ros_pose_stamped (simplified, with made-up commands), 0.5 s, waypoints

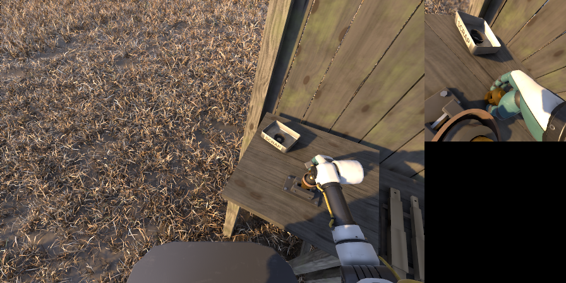R 472 -433 18, 0 0 -100, 97 -24 0, 32, tips 15 22 125, 24 69 126, 6 69 126, -10 40 63, -21 39 57. Base. Camera 67 -5 737, 63 1 -78, 1 -100 0
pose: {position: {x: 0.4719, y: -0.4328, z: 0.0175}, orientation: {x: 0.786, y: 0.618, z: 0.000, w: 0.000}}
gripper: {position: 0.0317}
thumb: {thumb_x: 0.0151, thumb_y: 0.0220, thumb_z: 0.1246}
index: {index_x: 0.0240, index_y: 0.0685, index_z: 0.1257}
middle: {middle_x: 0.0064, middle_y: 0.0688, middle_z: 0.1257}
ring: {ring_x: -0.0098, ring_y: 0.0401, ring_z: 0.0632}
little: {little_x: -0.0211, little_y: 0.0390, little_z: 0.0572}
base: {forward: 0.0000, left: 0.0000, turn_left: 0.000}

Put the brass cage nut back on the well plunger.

pose: {position: {x: 0.4607, y: -0.4232, z: 0.0936}, orientation: {x: 0.712, y: 0.702, z: 0.000, w: 0.000}}
gripper: {position: 0.0161}
thumb: {thumb_x: 0.0162, thumb_y: 0.0380, thumb_z: 0.1207}
index: {index_x: 0.0227, index_y: 0.0614, index_z: 0.1238}
middle: {middle_x: 0.0055, middle_y: 0.0597, middle_z: 0.1228}
ring: {ring_x: -0.0096, ring_y: 0.0411, ring_z: 0.0575}
little: {little_x: -0.0206, little_y: 0.0398, little_z: 0.0526}
base: {forward: 0.0000, left: -0.0001, turn_left: 0.000}
